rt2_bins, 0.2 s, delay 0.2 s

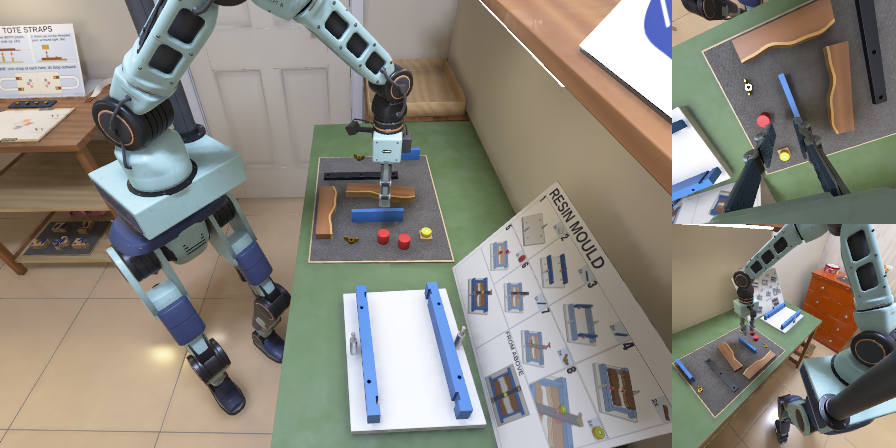R 379 361 126, 1 1 -100, -55 83 0, 33. Base. Camera 765 -234 709, -49 52 -70, 76 65 -4

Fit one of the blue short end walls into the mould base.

0 127 128 116 127 128 128 193 128 128 128
